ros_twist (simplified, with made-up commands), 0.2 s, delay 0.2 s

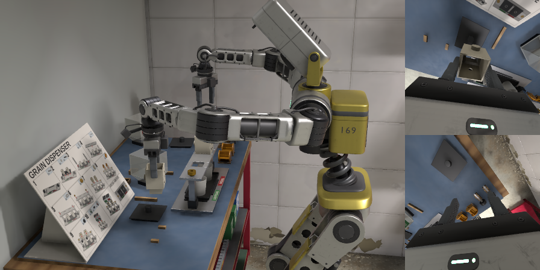R 486 -440 978, 0 0 -100, -50 -86 0, 66. L 525 194 946, 0 0 -100, 17 -99 0, 55. Base. Camera 54 1654 1628, 20 -92 -35, -98 -20 -3

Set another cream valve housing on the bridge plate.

right_twist: {linear: {x: 0.000, y: 0.000, z: 0.000}, angular: {x: 0.00, y: 0.00, z: 0.00}}
right_gripper: {position: 0.066}
left_twist: {linear: {x: -0.094, y: -0.113, z: 0.097}, angular: {x: 0.01, y: 0.03, z: -0.14}}
left_gripper: {position: 0.045}
cmd_vel: {linear: {x: 0.000, y: 0.000}, angular: {z: 0.00}}
